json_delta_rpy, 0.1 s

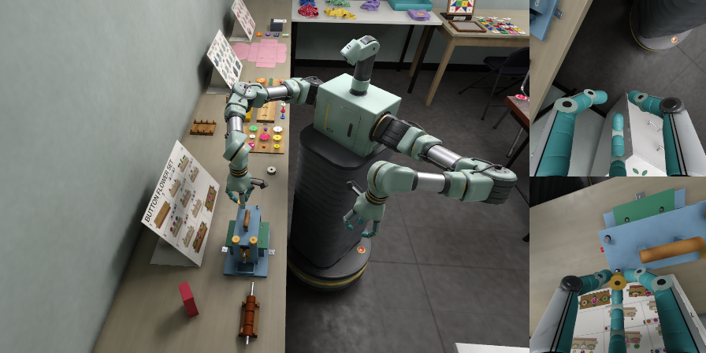R 583 -43 185, 0 0 -100, 100 0 0, 21, tips 0 -18 147, 17 9 147, -17 9 146. L 391 330 235, 4 -9 -100, -93 -37 -1, 36, tips 0 26 147, 22 -13 146, -23 -13 147. Base. Camera 1017 582 1056, -47 -54 -70, -75 66 0

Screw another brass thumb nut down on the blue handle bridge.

{"right": {"position": {"x": -0.3, "y": -0.4, "z": -2.2}, "grip": 0.04}}
